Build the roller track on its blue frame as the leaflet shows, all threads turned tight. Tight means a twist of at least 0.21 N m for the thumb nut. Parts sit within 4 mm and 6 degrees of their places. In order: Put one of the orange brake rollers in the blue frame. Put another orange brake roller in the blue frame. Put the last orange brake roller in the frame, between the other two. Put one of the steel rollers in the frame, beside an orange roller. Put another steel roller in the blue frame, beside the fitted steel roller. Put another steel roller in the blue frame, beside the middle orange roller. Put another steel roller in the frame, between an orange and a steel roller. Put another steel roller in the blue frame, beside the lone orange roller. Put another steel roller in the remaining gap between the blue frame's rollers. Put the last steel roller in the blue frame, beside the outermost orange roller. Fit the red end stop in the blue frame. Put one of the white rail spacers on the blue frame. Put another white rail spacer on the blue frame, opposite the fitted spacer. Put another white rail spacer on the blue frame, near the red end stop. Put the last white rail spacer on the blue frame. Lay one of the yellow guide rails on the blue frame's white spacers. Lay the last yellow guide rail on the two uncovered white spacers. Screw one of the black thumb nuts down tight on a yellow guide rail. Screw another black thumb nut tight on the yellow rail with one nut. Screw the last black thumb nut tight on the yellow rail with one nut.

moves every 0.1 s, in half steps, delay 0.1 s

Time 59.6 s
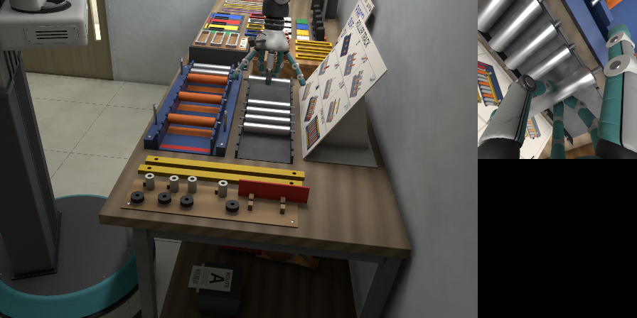C534 R528632560499598480509520598024t500479646i600467639m510517645r490517645l400468639e447507554

R398472488508500500500i493502504m496484492l507502504
R391490488509500501500i493502504r504483491l507502504
R391496486509500501500i494502503l506502503
R389502487508500500500
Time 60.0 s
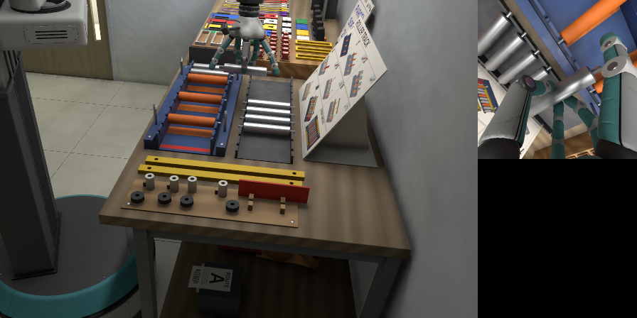C534 R509627558499599485509515599024t500479646i594469643m510517645r490517645l407470643e437495552

R393508487508500500500
R407524489507500502500m497484492r503483491
R426538490505500503500
R454548493504500501500
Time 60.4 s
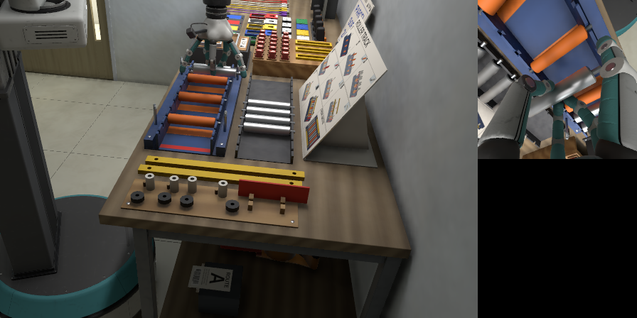C534 R487629556500600491508509599024t500479646i590471645m510517645r490516645l411471645e427486549

R476546497t500522486m498483492r502483491
R491528497
R497508497
Ri499500500m499484493r501483492
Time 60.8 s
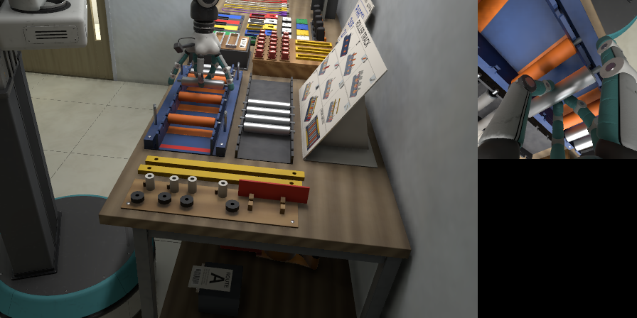C534 R481639556499600493508507599023t500479646i590471645m510516645r490516645l411471645e430489549

hold
R497500499
R498512501
R498526501499502498500
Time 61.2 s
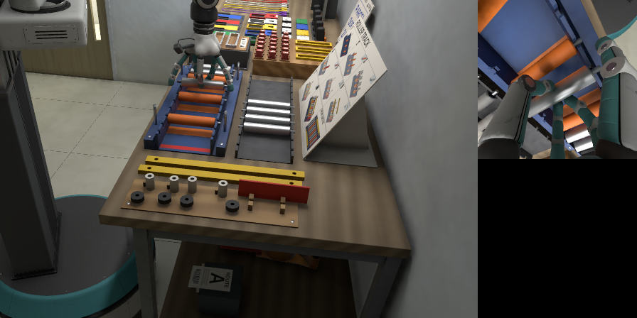C534 R480640556499600493508507599024t500479646i589471645m510516645r490516645l411471645e431489550

R500530500m500484493r500482492
R497524499500500500500
R497512499
hold
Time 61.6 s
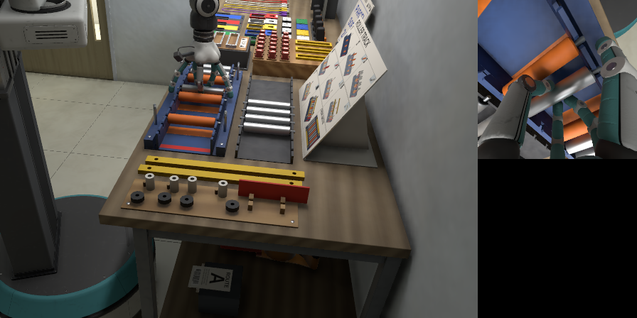C534 R480645556500600493509507599024t500479646i589471645m510516645r489516645l411471645e434492551

Rt500523486m501484493r499483492
hold
R499498498t500518490m498490496r503489495
Rt500506497m500496498r500495498
Rt500499500m501500500r499500500
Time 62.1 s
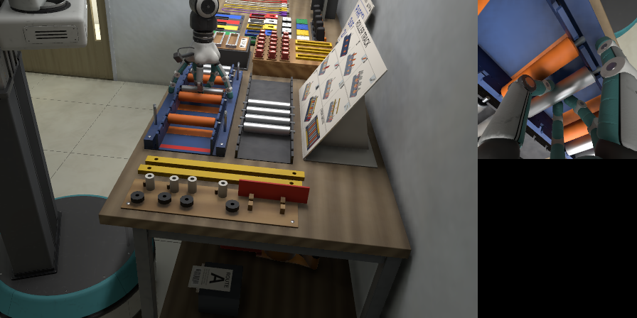C534 R480645556500600493509507599024t500479646i589471645m510517645r490517645l411471645e435492551

Rm501500500r499500500
Rm501501500r499500500
Rt500500499r499501500
Rt500498499i502500499m503502500r497503500l498500499
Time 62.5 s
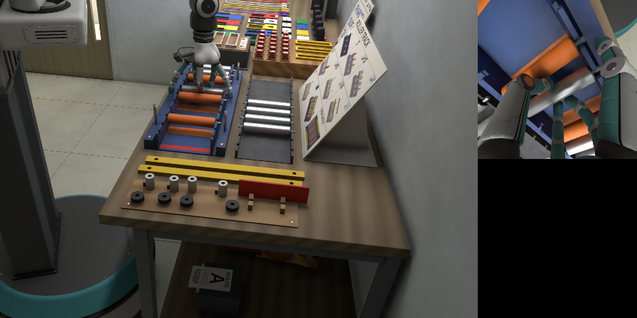C534 R480645556500600493509507599028t500476647i589471645m511518645r489518645l411471645e434492551

Rt500497500m503503500r497503500
Rm502502500
Ri509497496l491497495
R499496498i510497495m501501500l490496495
